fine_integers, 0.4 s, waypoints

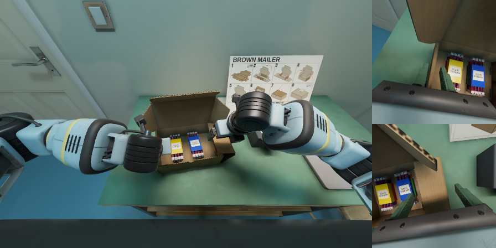R 474 -143 100, 34 6 -94, 17 -99 0, 100. L 440 110 84, 56 10 -82, 17 -99 0, 29. Base. Head 0 50. Camera 193 0 502, 65 0 -76, 0 -100 0
47409,-14337,9996,-30567,-2641,-5370,9972,44005,11018,8389,-29400,-2453,-9222,2888,0,0,0,14,8676

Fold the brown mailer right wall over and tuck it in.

48809,-14135,4396,-30525,-2668,-5379,9971,45204,11220,3589,-29435,-2427,-9221,2436,7,21,-1,22,8677
